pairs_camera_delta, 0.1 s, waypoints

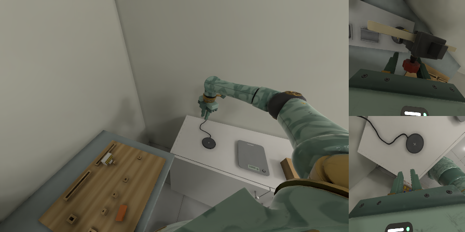R 185 1 711, -1 74 67, 49 59 -65, 20. L -604 429 343, -21 46 87, 0 -89 47, 44. Base. Camera 1524, 0 -74 -67

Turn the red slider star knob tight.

R: position x=+0 y=+0 z=-2 rotation rx=-0.3 ry=+0.3 rz=+0.4 | L: position x=+1 y=+2 z=+0 rotation rx=-0.1 ry=-0.1 rz=-0.1 grip=-1 | base forward=+0 left=+0 turn_left=+0.0
